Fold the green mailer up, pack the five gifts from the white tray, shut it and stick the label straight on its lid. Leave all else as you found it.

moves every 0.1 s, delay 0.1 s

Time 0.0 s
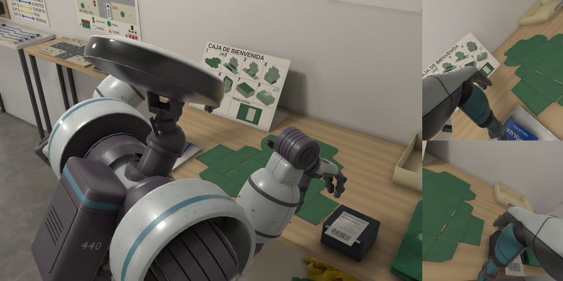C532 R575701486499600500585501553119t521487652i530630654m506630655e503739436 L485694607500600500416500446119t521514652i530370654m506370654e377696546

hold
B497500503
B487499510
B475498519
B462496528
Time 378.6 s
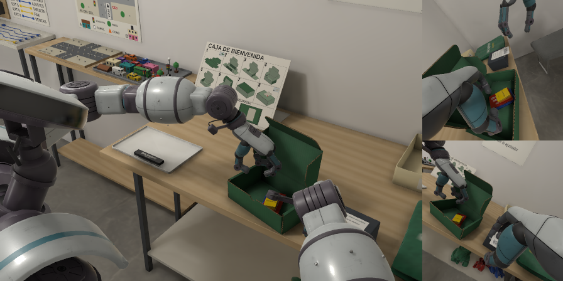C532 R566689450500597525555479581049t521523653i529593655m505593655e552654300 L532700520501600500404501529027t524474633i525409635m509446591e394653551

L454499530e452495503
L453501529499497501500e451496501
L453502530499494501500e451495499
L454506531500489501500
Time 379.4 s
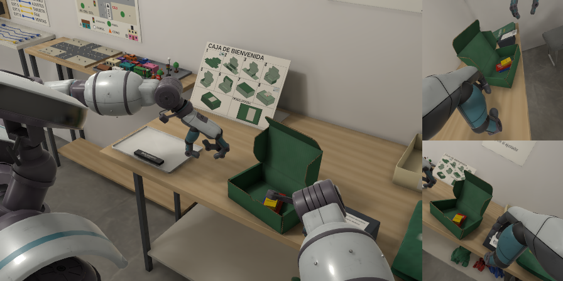C532 R566689450500597525555479581049t521523653i529593655m505593655e552654300 L494703547500600500400500503027t524475633i525409635m509446593e352650550

L456510531500476500500
L456510532500477501500
L456511531500477501500
L456512532500476500500t500499500i500501500
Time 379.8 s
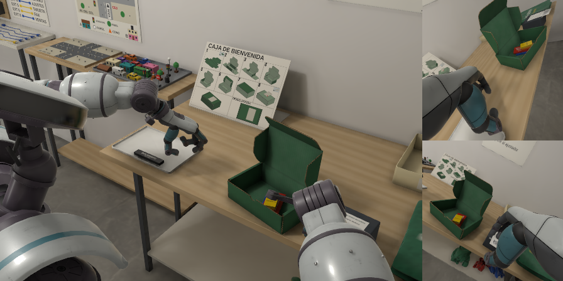C532 R566689450500597525555479581049t521523653i529593655m505593655e552654300 L476707560500600500405500468027t524475633i525409635m509446593e335647545

L456512531501476500500
L456511531501477501500
L456510531501477501500
L456511532500476500500
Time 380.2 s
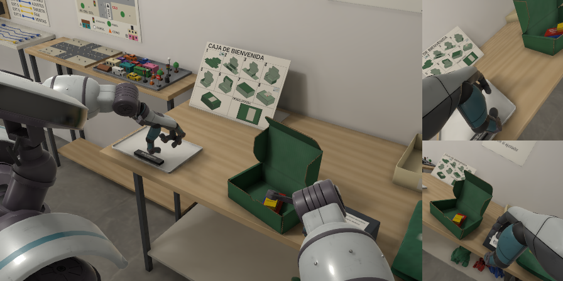C532 R566689450500597525555479581049t521523653i529593655m505593655e552654300 L457712574500600500422500438026t524474633i525410635m509446593e322644539

L459510530500478500500
L473507519501486501500
hold
hold
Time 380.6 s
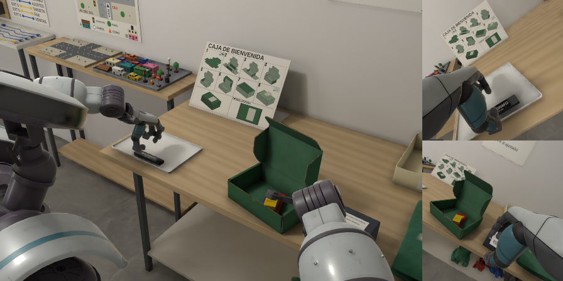C532 R566689450500597525555479581049t521523653i529593655m505593655e552654300 L443715584501600500440500420026t524474633i525410635m509446593e316643536

hold
L500500500500500500500
hold
L501508500
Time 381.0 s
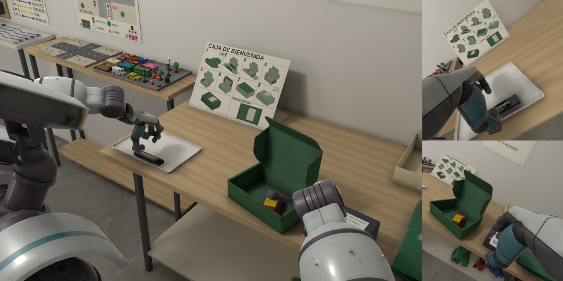C532 R566689450500597525555479581049t521523653i529593655m505593655e552654300 L444715584500600500440500420026t524474633i525410635m509446593e316643536

L504523498500501500500
L504530497
L502525499500501500500
L502515500
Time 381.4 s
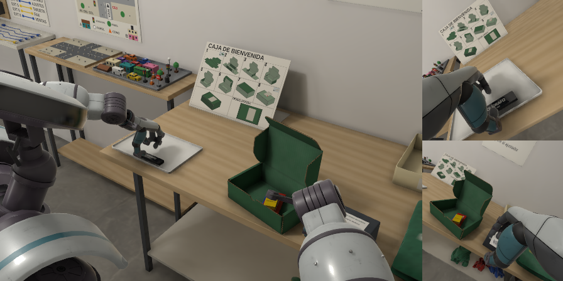C532 R566689450500597525555479581049t521523653i529593655m505593655e552654300 L445725584500600500439500421026t524474633i525410635m509446593e318645537

L502509502e505500503
L503506504
L503505505
L502505503
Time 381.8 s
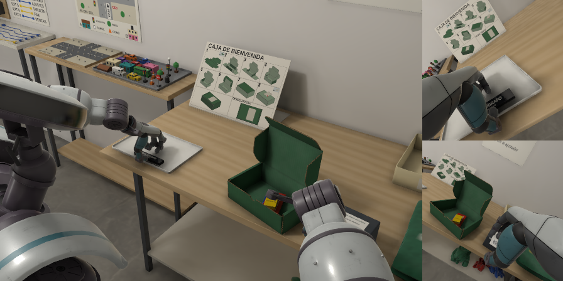C532 R566689450500597525555479581049t521523653i529593655m505593655e552654300 L446727585500600500439500421025t524473633i525410635m509446593e320646538

hold
hold
hold
L497501501502500499500
L495500501t500498500i500502499m500500499
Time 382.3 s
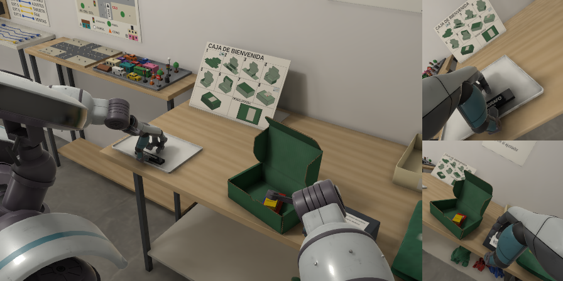C532 R566689450500597525555479581049t521523653i529593655m505593655e552654300 L446728585500600500439500421025t524473633i525410635m509446593e320646538

L495500500502500499500t500495500i501505499m500500496
Lt500493499i501508498
L499501500t500493499i501507498m500500496
Lt500494499i501506499m500500496
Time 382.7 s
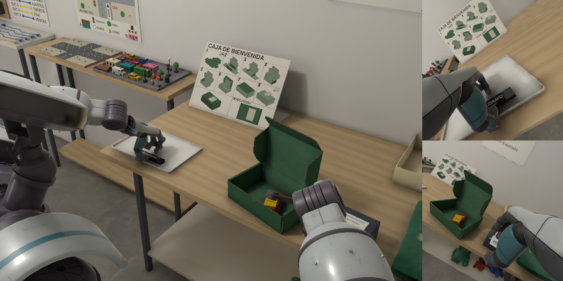C532 R566689450500597525555479581049t521523653i529593655m505593655e552654300 L445727585501600502439502421017t525468632i526416634m509445589e319645537

Lt500495499i500504499m500500496
Lt500496499i500504500m500500496
Lt500496499i500504499m500500496
Lt500495499i500505499m500500496
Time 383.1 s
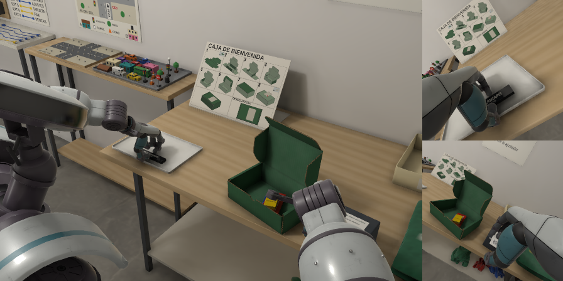C532 R566689450500597525555479581049t521523653i529593655m505593655e552654300 L445728586501600502439502421010t525463631i526421633m509445584e319645537

Lt500494499i501506499m500500496
Lm500500497
Lt500494498i501507498m500499497
Lt500493498
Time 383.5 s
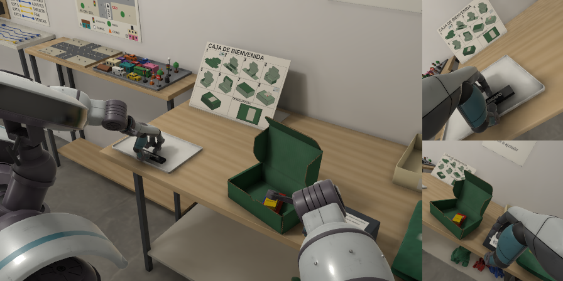C532 R566689450500597525555479581049t521523653i529593655m505593655e552654300 L445727586501600502439502421009t525462632i526421634m509445580e319645537

Li501507498
hold
L500502500
hold
L500501500
L500498500
L500493500
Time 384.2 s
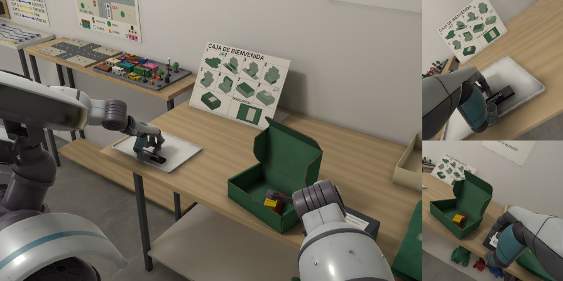C532 R566689450500597525555479581049t521523653i529593655m505593655e552654300 L445727585501600502439502421009t524462633i526421635m509444578e319645537

L500483500t501492497i501508497
L500477500
L500483500
L500494500
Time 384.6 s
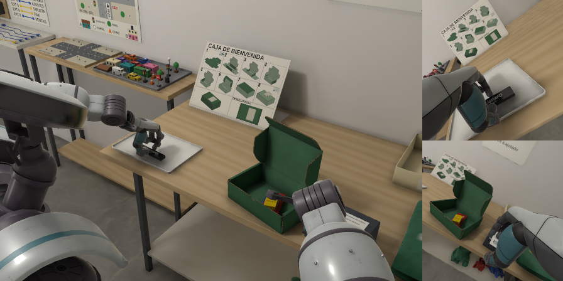C532 R566689450500597525555479581049t521523653i529593655m505593655e552654300 L445720586502600502439503421009t524462633i526422635m509444578e318644537

hold
hold
L502480499500501500500
L505462496500502500500
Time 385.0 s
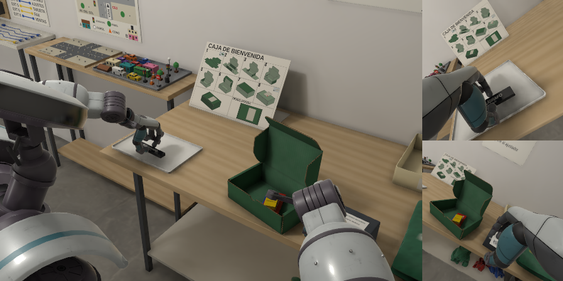C532 R566689450500597525555479581049t521523653i529593655m505593655e552654300 L445718585501600502439502421009t524462633i526422635m509444578e317643537

L514461489500505500500
L524475481500508500500
L534487476500511501500
L539492473499513501500e525504514
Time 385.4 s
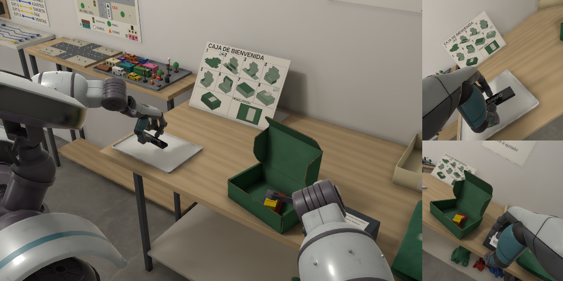C532 R566689450500597525555479581049t521523653i529593655m505593655e552654300 L452706580502600502432503426009t524462633i526422635m509444578e321643539

L541495470499514501500
L542494469500515500500
L542495468499515500500
L542495469499514500500
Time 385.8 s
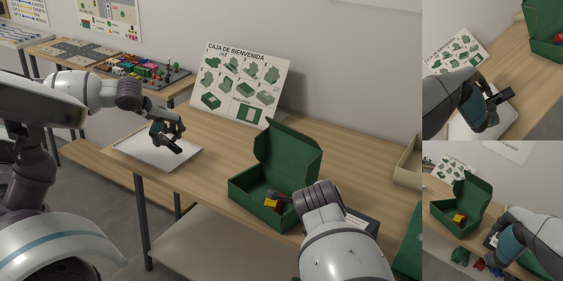C532 R566689450500597525555479581049t521523653i529593655m505593655e552654300 L469703567501600502418502442009t524462633i526422635m509444578e333646544

L542496469499514500500e534505513
L542496469500515500500e535504512
L542495469500515500500e536505511
L542495469499514500500e539506510
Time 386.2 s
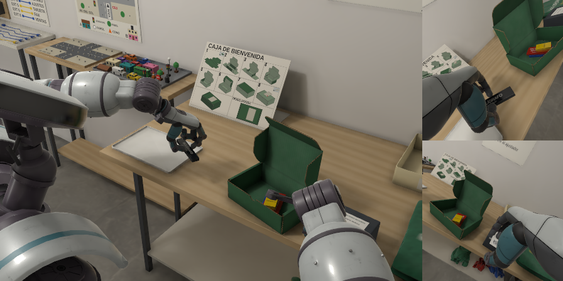C532 R566689450500597525555479581049t521523653i529593655m505593655e552653300 L486702553500600501408501461009t524462633i526422635m509444578e349648549

L542496469499514500500e542505509
L542496469500513500500e543505508
L543497469500511500500e544504507
L543497471499509500500e545504505
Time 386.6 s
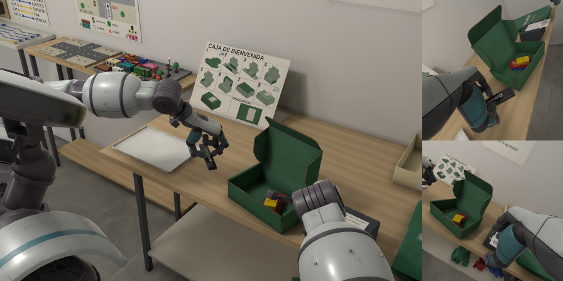C532 R566689450500597525555479581049t521523653i529593655m505593655e552654300 L504700539500600501402500479009t524462633i526422635m509444578e367650552

L544497472e546504503
L544500473500502499500e547503501
L545501473
L545500473
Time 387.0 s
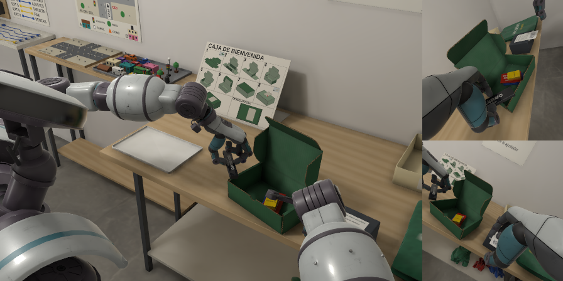C532 R566689450500597525555479581049t521523653i529593655m505593655e552654300 L524699526500600500401500486009t524462633i526422635m509444578e388652552

L545500473
L544501474e549503492
L541504476e545502491
L536509479e537504491
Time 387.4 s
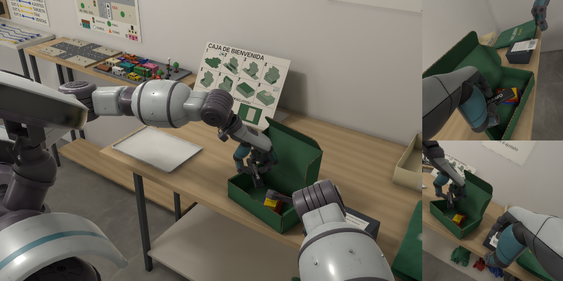C532 R566689450500597525555479581049t521523653i529593655m505593655e552653300 L542700515499600500401499486009t524462633i526422635m509444578e408653548

L523521486
L511530493
L502533499
L499529500
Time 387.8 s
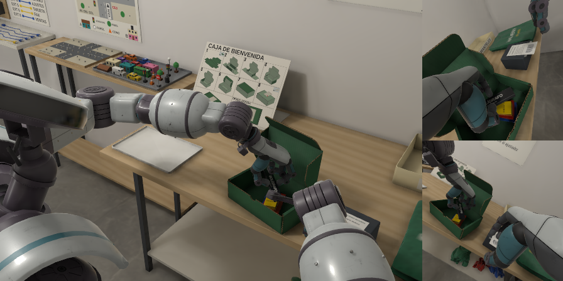C532 R566689450500597525555479581049t521523653i529593655m505593655e552654300 L549709510499600500401499486009t524462633i526422635m509444578e415659546

L499524500
L500519500e499507499
L500511500
hold
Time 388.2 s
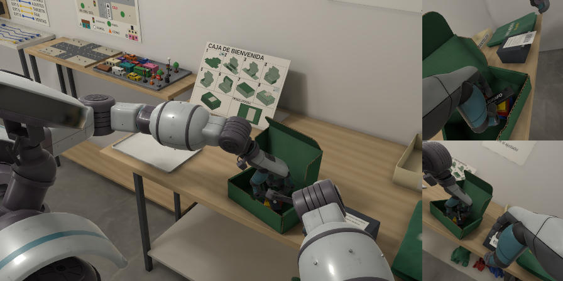C532 R566689450500597525555479581049t521523653i529593655m505593655e552654300 L549718511500600500401500486009t524463633i526422635m509444578e414662545

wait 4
L500503500t502494498i501505498
L500502500t500498500i500502500
L500500500t500501500i500499500
L499496500
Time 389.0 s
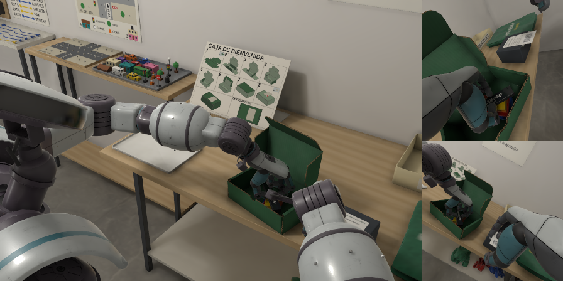C532 R566689450500597525555479581049t521523653i529593655m505593655e552654300 L549718510500600500401500486010t524463633i526422634m509444578e414662545

L499477500t500502500i500498500
L499457501e500478504
L492452505t500505500i499495500m500501505
L481463510t500507501i499493500m500501507
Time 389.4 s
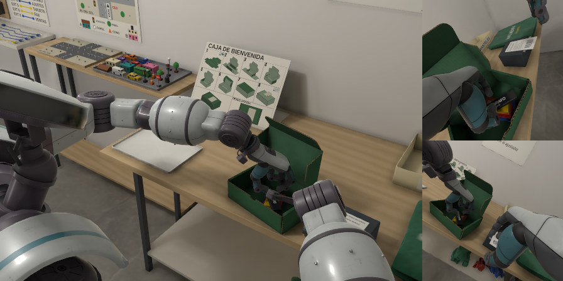C532 R566689450500597525555479581049t521523653i529593655m505593655e552654300 L548704511501600500401501486013t524465633i526419634m509445579e413655547

L467480519m500500507
L457491525t500503500m500500508e454493510
L450498527i500499501m500500507e447494509
L450498527m500501506e445493507
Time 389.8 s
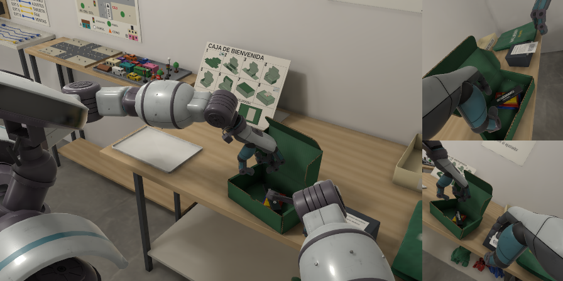C532 R566689450500597525555479581049t521523653i529593655m505593655e552653300 L531698521501600500401501486021t524471633i525413635m509445590e395652551

L450499527m500500503
L451498527
L451498527
L454498526
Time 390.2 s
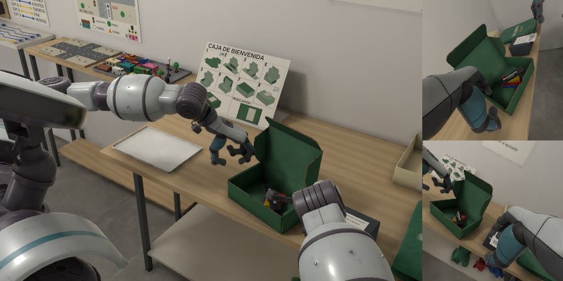C532 R566689450500597525555479581049t521523653i529593655m505593655e552654300 L514697531501600500401501486021t524471633i525413635m509446592e372651552

L470499516
L489500506
hold
hold
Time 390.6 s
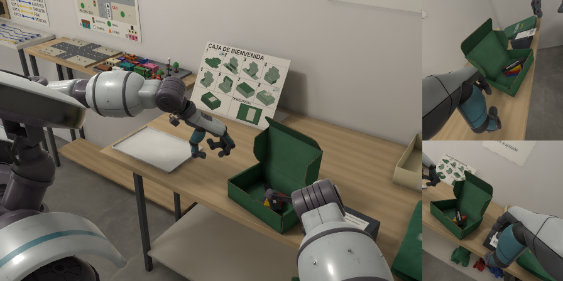C532 R566689450500597525555479581049t521523653i529593655m505593655e552654300 L503697537501600500401501486021t524471633i525413635m509446593e364650552

hold
hold
Lt500501501i500498502m500500501
Lt501507510i499490512m499499514
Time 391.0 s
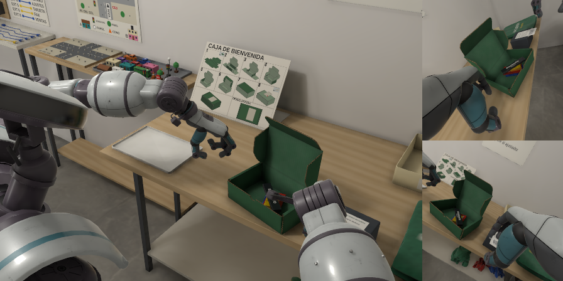C532 R566689450500597525555479581049t521523653i529593655m505593655e552654300 L503697537500600500401500486021t524471633i525413635m509446593e364650552

Lt501521519i501474519m498487539
Lt499533518i502466515m497452556
Lt500533509i505472506m498429545
L500500500t498523501m499438522
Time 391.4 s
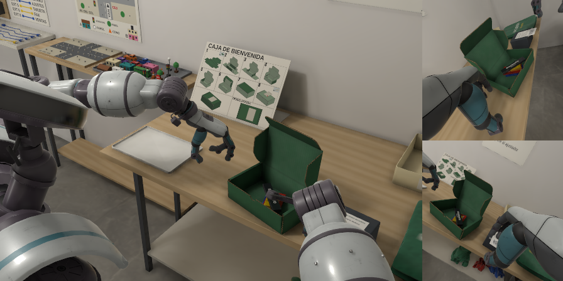C532 R566689450500597525555479581049t521523653i529593655m505593655e552654300 L503697537500600500401500486091t524502653i527377655m506404651e365650552

Lt498511499i503493499
Lt497505499m500488500
hold
hold
